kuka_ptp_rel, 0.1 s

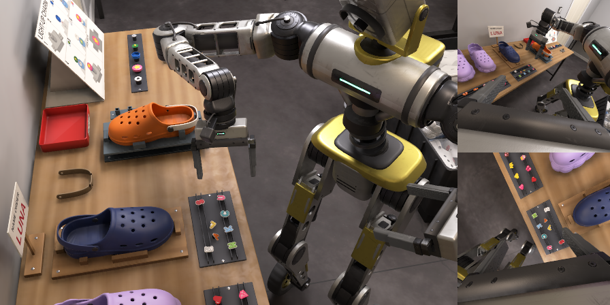R joints 71 59 -66 134 -96 84 32, 352 -150 1015, 17 27 -95, 66 -75 -10, 110. L joints 16 57 18 119 -50 92 -38, 318 227 1164, 3 -90 -43, -100 -5 5, 110. Torso joints 446. Base. Camera 892 376 1830, -51 -49 -71, -68 73 -1

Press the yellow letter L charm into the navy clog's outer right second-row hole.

R: PTP_REL {A1 2.66, A2 -0.27, A3 -3.63, A4 0.03, A5 -0.93, A6 0.09, A7 0.87}
